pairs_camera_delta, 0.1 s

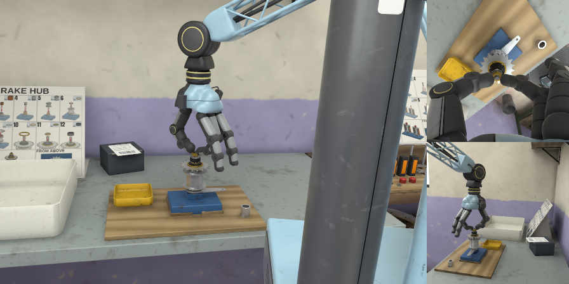R -44 26 970, -4 96 27, 80 20 -57, 9, tips 0 -19 158, 30 95 177, 0 14 160, -30 94 176. Camera 453, 4 -96 -27

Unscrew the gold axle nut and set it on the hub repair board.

position x=-1 y=+0 z=+1 rotation rx=-0.1 ry=+1.9 rz=+0.5 grip=-9 thumb thumb_x=+0 thumb_y=+1 thumb_z=-1 index index_x=+0 index_y=+0 index_z=+0 middle middle_x=+0 middle_y=-2 middle_z=-1 ring ring_x=+0 ring_y=+0 ring_z=+0
